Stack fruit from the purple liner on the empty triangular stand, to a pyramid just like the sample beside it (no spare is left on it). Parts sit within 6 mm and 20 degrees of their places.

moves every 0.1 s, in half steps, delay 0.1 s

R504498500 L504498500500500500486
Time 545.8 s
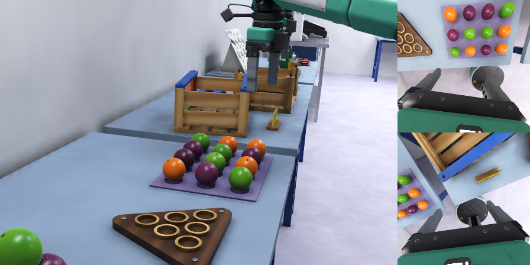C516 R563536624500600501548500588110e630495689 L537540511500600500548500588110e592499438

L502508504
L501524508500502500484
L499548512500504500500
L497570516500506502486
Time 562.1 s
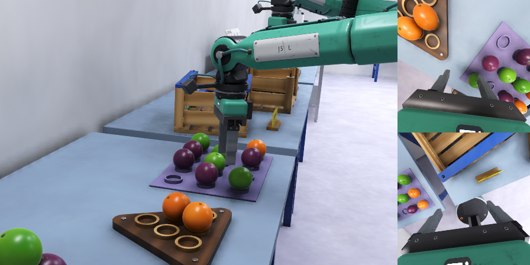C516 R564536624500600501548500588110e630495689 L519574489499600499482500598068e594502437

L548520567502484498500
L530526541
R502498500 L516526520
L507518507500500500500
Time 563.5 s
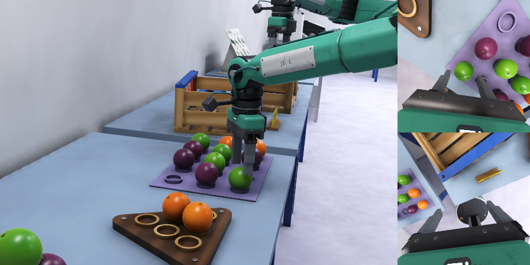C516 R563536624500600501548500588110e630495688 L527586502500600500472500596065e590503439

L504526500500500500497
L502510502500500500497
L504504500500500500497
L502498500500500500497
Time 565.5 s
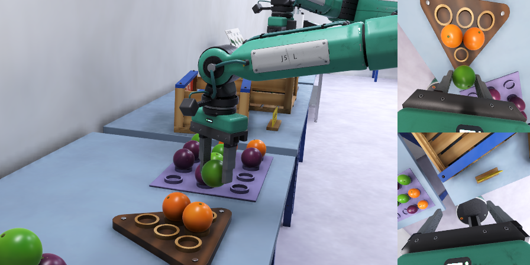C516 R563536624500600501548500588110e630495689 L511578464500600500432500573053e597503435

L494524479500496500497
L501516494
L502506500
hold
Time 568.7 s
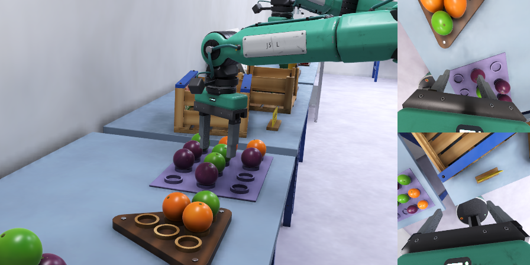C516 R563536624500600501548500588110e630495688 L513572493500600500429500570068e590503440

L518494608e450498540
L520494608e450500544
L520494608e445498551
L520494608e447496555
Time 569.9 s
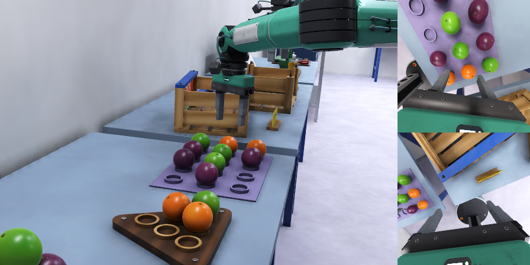C516 R563536624500600501548500588110e630495688 L523572560499600500429500570068e561502474

L507542529
L505532510
L504518502
L504506500
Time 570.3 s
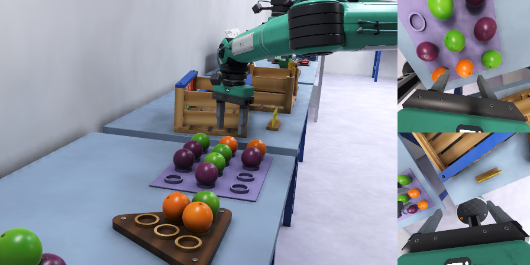C516 R563536624500600501548500588110e630495688 L524581565499600500429500570068e557504481

hold
hold
hold
L498512500500500498500
L496528502500500498497
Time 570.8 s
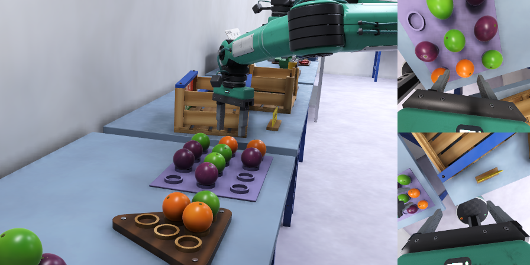C516 R563536624500600501548500588110e630495688 L524581565499600500429500570068e557505481

L498540502
L500544502500500500497
L502536500
L502526500500500500497
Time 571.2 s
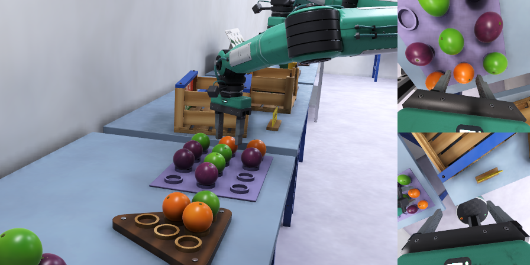C516 R563536624500600501548500588110e630495688 L523589565501600500429501570062e557508483

L502512500
L504504500500500500497
L504498500
L502496500500500500497
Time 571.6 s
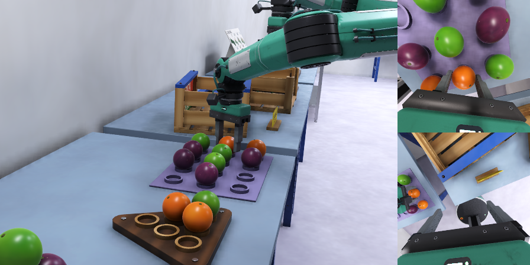C516 R563536624500600501548500588110e630495688 L523593565501600500429501570056e557510484

hold
L502494500500500500497
L504478500
L502456500500500502497e500482496
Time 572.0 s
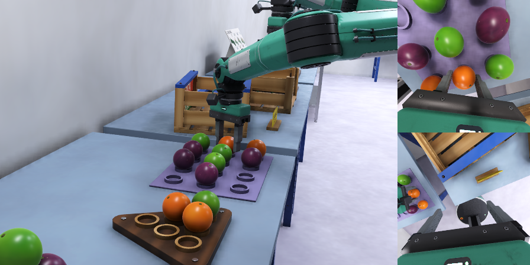C516 R563536624500600501548500588110e630495688 L523593565501600500429501570054e557510484

L499432492500500502497e503472488
L494418475500500500497e508468477
L487426443500500500497e520470452
L480448412500500500497e530478438
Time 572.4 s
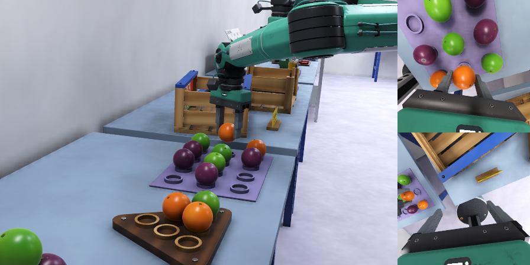C516 R563536624500600501548500588110e630495688 L522581563501600500429500570053e558505480

L475470393500500500497
L474484389
L474494389500500500497
L472496389
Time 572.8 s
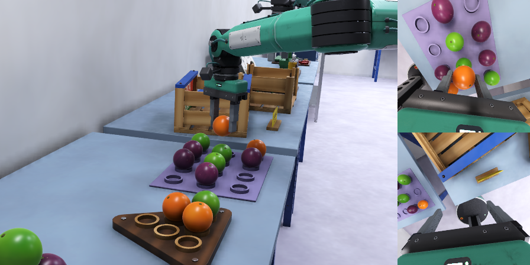C516 R563536624500600501548500588110e630495688 L517573543501600501429500570053e566502465

L472496391
L474494389
L474494387e534494459
L474494387
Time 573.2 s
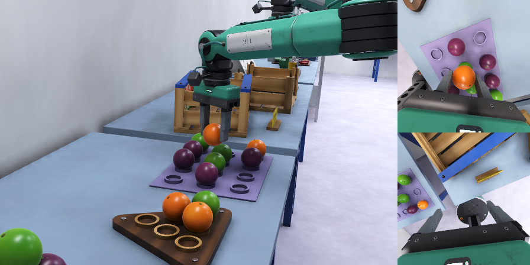C516 R563536624500600501548500588110e630495688 L511573520501600501429500570053e575503453

L472494391
L474496389498500502497
L472496387
L472494387
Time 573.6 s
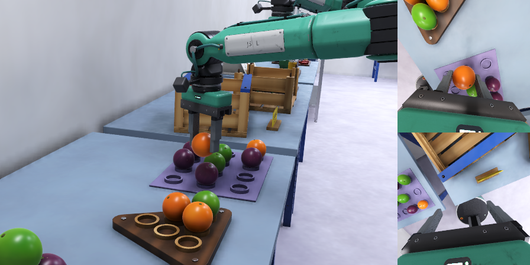C516 R563536624500600501548500588110e630495689 L505573496501600501429500570053e582502446

L474494389
L474494391
L474494391
L472494387
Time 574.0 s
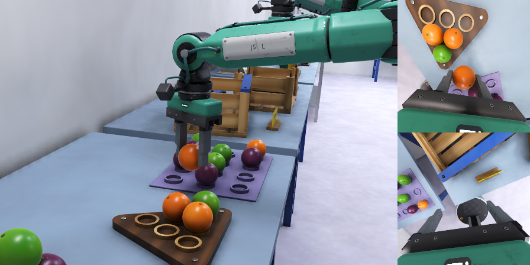C516 R563536624500600501548500588110e630495689 L499572473501600501429500570053e586503443

Re497502494 L474498389e485498513
L475506395498500500500e478498518
L480522414
L485540438
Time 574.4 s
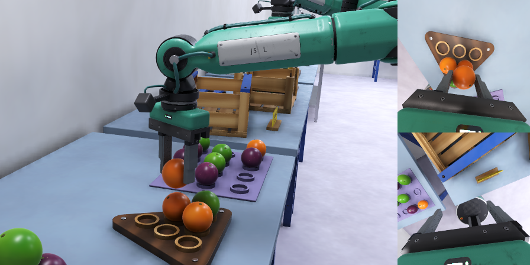C516 R563536624500600501548500588110e630495689 L493573449501600501429500570053e585503444

L493544465
L499536488
L502518500
L504504500
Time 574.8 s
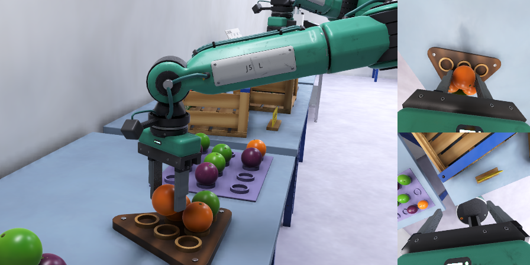C516 R563536624500600501548500588110e630495689 L491582441501600501429500570053e581505447

hold
hold
hold
L504512504500500502500
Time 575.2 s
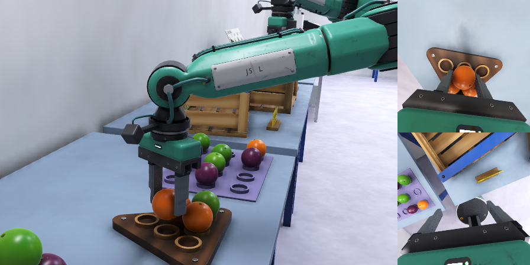C516 R563536624500600501548500588110e630495689 L491583440501600500429500570053e581505447

L505528507
L506532505500500502500
L504522502
L504512500
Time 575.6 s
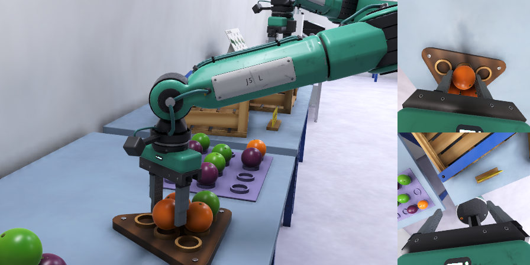C516 R563536624500600501548500588110e630495689 L491588441500600500429500570053e581507448

L504504500500500500510
hold
hold
L502496502
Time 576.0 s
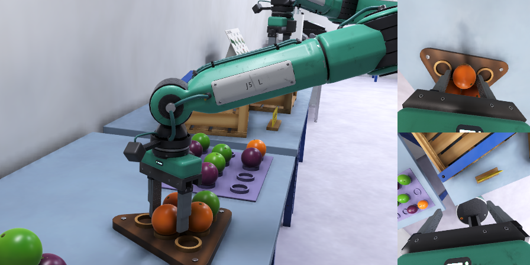C516 R563536624500600501548500588110e630495689 L491590441500600500429500570063e580507448

hold
hold
hold
L504478500500500502505
L504458502
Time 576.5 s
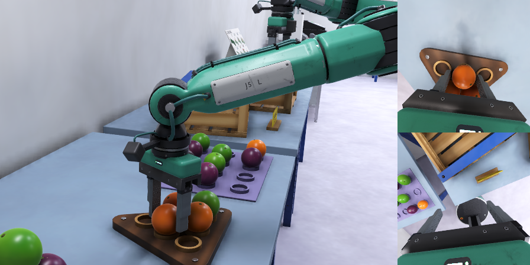C516 R563536624500600501548500588110e630495689 L491590441500600500429500570063e580507448

L507438515
L511430531500502500500
L519440560498508500500
L526458587500514498500
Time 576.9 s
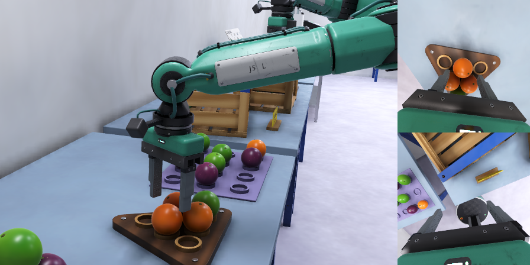C516 R563536624500600501548500588110e630495689 L492579444499600500429499571068e583504445

L529476603500518498500
L531488605500520500500
L531494607500520500500e494494503
L531496607502520500500e487496507
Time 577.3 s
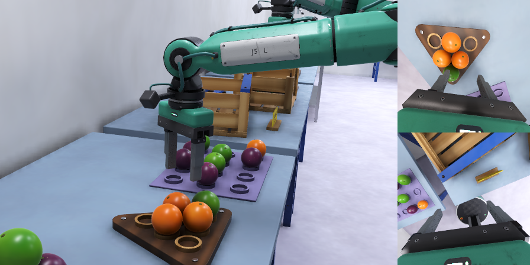C516 R563536624500600501548500588110e630495689 L497574463499600499438500579068e586503442

L529496605502520500500e483498513
L531496607502520500500e478500516
L531494605500520498500e474498522
L531494605500520498500e472498526
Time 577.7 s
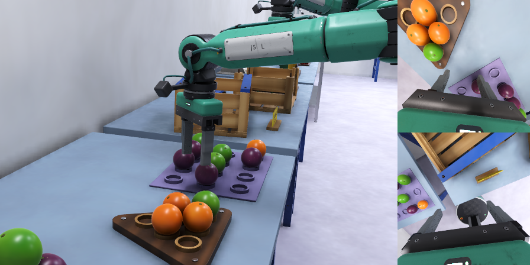C516 R563536624500600501548500588110e630495688 L502573485499600500450500587068e585502444

L531496605500520500500e469500529
L531496607502520500500e465500533
L531498603502520500500e463500537
L531502601500518500500
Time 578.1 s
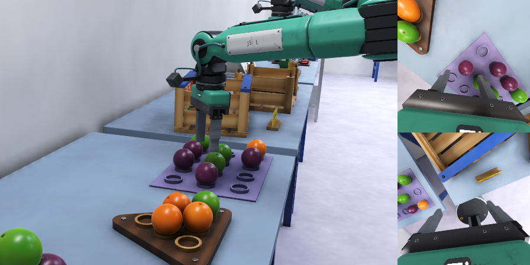C516 R563536624500600501548500588110e630495688 L508573507499600500463500593068e579502449

L525516583500512500500
L520528566
L513534537
L507528515
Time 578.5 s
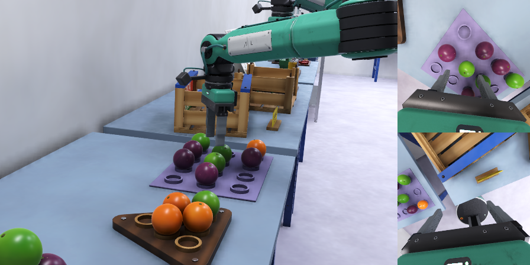C516 R563536624500600501548500588110e630495688 L513576525499600500472500596068e573503456

L504518502
L504506500500502500500
hold
hold
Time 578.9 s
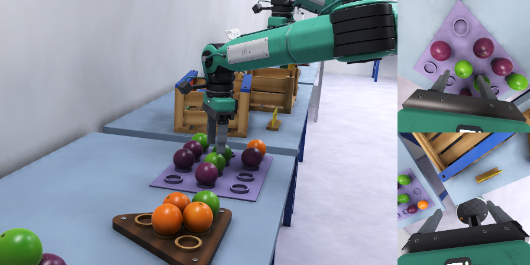C516 R563536624500600501548500588110e630495688 L513581527500600500472500596068e571504457

hold
hold
L502512500
L504528500500498500497
L504542500
